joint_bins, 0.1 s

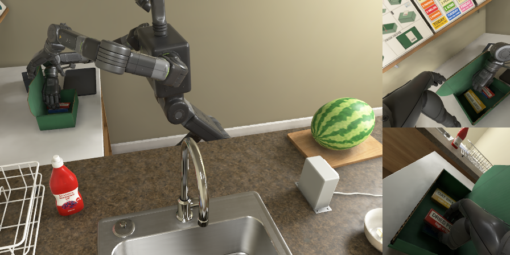R joints 57 38 -47 87 84 -76 -42, 514 -153 873, 1 0 -100, 23 97 1, 31, tips 15 22 124, 20 68 125, 4 68 125, -13 68 122, -27 64 109. L joints 127 29 -106 98 96 -56 56, 506 16 1123, -6 -19 -98, -95 32 -1, 96, tips 15 12 123, 21 -106 124, 4 -106 126, -12 -107 121, -28 -104 103. Torso joints 272. Base. Camera 391 1363 1740, -30 -75 -59, -93 36 2

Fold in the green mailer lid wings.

128 128 128 128 128 128 128 44 128 128 128 128 128 128 128 128 128 128 128 128 128 128 128 121 138 128 128 131 140 124 255 128 128 128 128 128 128 128 128 128 128 128 128 128 128 128 128 128 128 128
